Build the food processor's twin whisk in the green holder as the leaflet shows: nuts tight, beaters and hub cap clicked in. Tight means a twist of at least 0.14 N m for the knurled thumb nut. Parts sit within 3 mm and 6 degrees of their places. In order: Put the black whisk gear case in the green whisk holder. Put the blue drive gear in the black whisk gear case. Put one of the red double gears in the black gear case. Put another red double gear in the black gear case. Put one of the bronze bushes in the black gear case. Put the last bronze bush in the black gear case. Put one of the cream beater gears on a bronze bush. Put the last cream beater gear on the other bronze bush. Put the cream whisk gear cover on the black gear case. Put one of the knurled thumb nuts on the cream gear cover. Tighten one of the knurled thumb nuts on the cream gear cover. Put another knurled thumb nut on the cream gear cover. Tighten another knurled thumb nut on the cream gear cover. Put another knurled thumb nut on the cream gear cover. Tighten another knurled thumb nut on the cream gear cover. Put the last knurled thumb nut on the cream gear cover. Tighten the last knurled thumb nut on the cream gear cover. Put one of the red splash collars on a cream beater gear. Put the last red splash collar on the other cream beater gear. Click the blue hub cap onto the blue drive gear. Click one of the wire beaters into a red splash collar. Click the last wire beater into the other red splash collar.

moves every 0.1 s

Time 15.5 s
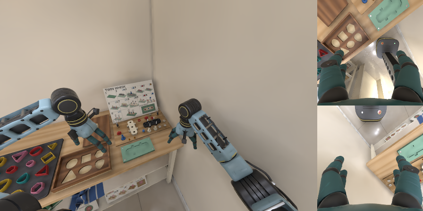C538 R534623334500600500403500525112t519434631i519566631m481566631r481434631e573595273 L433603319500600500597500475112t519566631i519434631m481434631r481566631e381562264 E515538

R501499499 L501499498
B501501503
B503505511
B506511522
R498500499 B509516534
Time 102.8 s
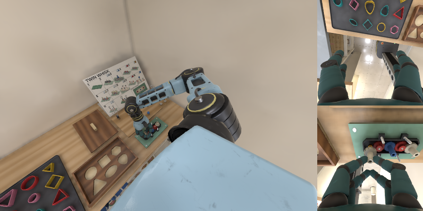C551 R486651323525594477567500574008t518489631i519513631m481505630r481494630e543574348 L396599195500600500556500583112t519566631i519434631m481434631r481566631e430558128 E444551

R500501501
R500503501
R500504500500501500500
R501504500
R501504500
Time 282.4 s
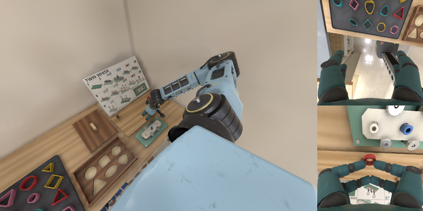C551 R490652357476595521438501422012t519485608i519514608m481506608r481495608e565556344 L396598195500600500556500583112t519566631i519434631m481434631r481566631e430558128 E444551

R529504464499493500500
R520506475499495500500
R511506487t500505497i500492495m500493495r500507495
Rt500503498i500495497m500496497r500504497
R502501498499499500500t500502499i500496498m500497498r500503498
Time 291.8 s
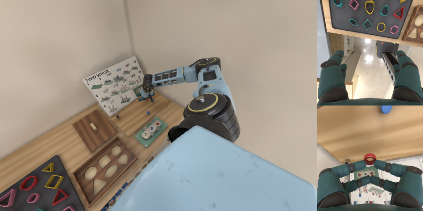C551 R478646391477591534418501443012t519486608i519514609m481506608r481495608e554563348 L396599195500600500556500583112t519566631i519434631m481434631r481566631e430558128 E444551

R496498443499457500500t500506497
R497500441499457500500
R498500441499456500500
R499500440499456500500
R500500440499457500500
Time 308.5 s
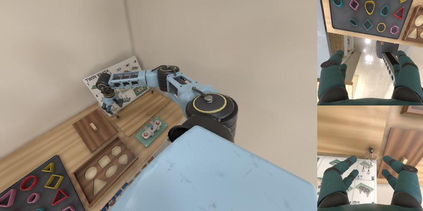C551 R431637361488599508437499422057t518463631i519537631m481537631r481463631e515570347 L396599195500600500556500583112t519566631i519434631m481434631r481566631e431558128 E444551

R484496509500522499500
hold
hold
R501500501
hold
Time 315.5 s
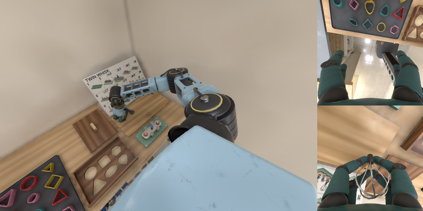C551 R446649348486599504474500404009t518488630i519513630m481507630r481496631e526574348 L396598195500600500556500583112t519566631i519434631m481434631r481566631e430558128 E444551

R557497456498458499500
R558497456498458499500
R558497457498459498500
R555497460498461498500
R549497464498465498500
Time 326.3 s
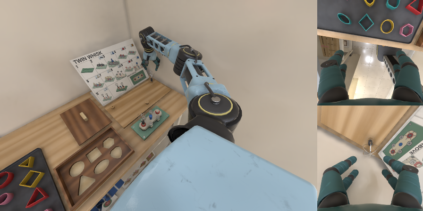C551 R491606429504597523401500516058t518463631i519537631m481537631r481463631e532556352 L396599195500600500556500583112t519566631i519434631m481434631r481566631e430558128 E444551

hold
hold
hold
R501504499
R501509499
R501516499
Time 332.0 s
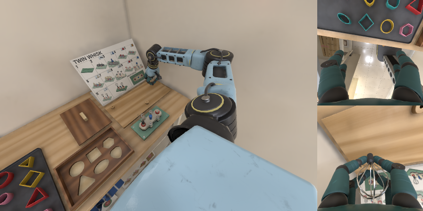C551 R491618405487597522416501445009t519488630i519513631m481505630r481495630e560554347 L396599195500600500556500583112t519566631i519434631m481434631r481566631e430558128 E444551

R505498442498453500500
R506498441498453500500
R506498441498454500500
R507497441498454499500e521489486
R507497441498454499500e519491486
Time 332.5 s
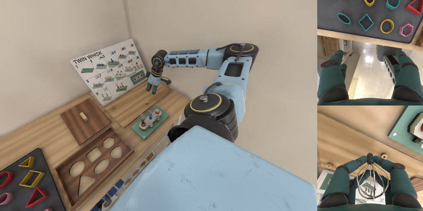C551 R493617377477597506477501403009t519488630i519513631m481505630r481495630e572547340 L396599195500600500556500583112t519566631i519434631m481434631r481566631e430557128 E444551

R508498440498453499500e517494487
R509498441498453500500e514493488
R510498442499454499500
R510498445499457499500
R509498454499464499500
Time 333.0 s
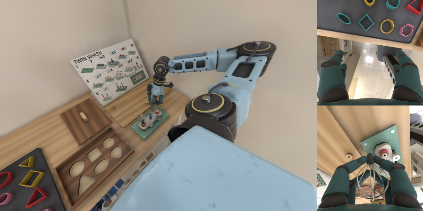C551 R497616352480597490544500410009t519488630i519513631m481505630r481495630e578543335 L396599195500600500556500583112t519566631i519434631m481434631r481566631e430557128 E444551

R507498465499472500500
R505499479499483500500
hold
hold
Rt500515493i499473485
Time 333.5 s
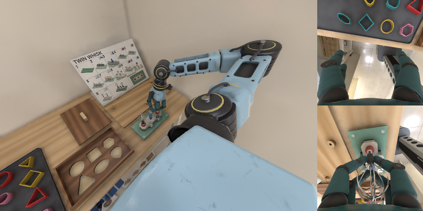C551 R499616343483597485565499424009t519488630i519513631m481505630r481495630e580542334 L396599195500600500556500583112t519566631i519434631m481434631r481566631e430557128 E444551

hold
R500500499499500500500
hold
R499502499499500500500
R500503500
R500503500
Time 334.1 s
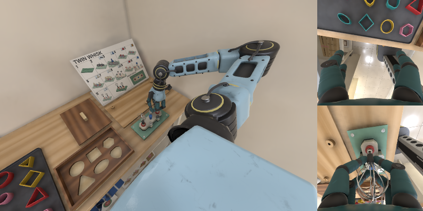C551 R498617343483597484565498424009t519488630i519513631m481505630r481495630e579543334 L396599195500600500556500583112t519566631i519434631m481434631r481566631e430557128 E444551

R501504500
R501504499
R501507499
R501508499
R501511499
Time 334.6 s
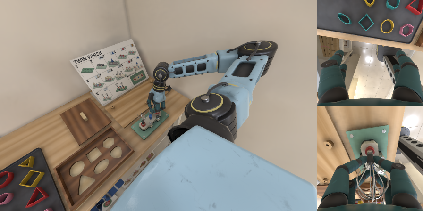C551 R498619343483597484565498424008t519488630i519513631m481505630r481495630e578543335 L396599195500600500556500583112t519566631i519434631m481434631r481566631e430557129 E444551

R501513500
R501513500
R501513500
hold
Rt500516493i500475487
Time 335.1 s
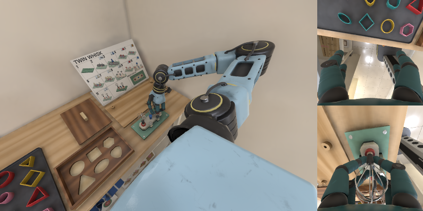C550 R498621344484597485565499424008t519488630i519512630m481505630r481495630e578544336 L396599196500600500556500583112t519566631i519434631m481434631r481566631e430558129 E444551

hold
hold
R501503500t500508497i500487495m500489494r500511494
R501498500t500499500i500499500m500501500r500501500
R501497500t500498500i500502500m500502500r500498500
Rt500496500i500504500m500504500r500496500
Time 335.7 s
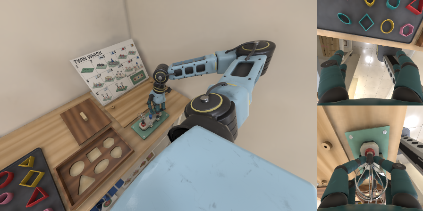C551 R498621343484597484565498424012t519486630i519514631m481508630r481494630e578543335 L396599195500600500556500583112t519566631i519434631m481434631r481566631e430557129 E444551

Rt500490500i500510500m500514500r500485500
Rt500476501i500524500m500526501r500473501
Rt500481501i500520500m500525501r500475501 L501500499
Ri500513500r500483500
hold
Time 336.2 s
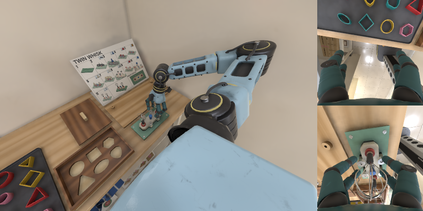C551 R498621343483597484565498424053t519464631i519534631m481531631r481469631e578543335 L396599195500600500556500583112t519566631i519434631m481434631r481566631e430557129 E444551

R501499500m500504500r500496500
R501492499
R500483499
R500469499
R501458500
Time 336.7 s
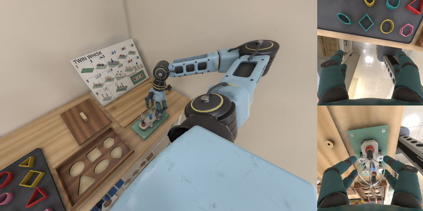C551 R498616343483597484565498424057t519463631i519537631m481537631r481463631e579542334 L396599195500600500556500583112t519566631i519434631m481434631r481566631e430557128 E444551

R501449500
R501447499e505501495
R501453499e502503498
R501463499
R501478500
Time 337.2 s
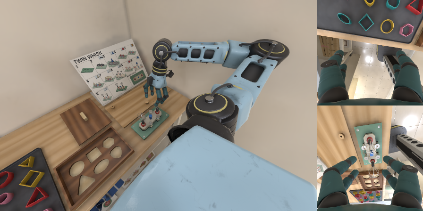C551 R498595343483597484565499424058t519463631i519537631m481537631r481463631e581542332 L396599195500600500556500583112t519566631i519434631m481434631r481566631e430557129 E444551

hold
hold
hold
hold
hold
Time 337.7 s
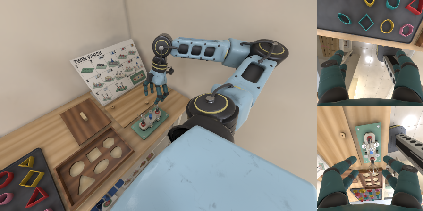C551 R498593343483597484565498424058t519463631i519537631m481537631r481463631e581542332 L396599195500600500556500583112t519566631i519434631m481434631r481566631e430557128 E444551

hold
hold
hold
hold
hold
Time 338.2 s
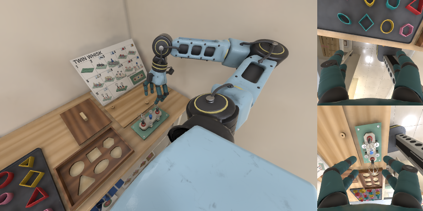C551 R498593343483597484565498424058t519463631i519537631m481537631r481463631e581542332 L396599195500600500556500583112t519566631i519434631m481434631r481566631e430557128 E444551

done
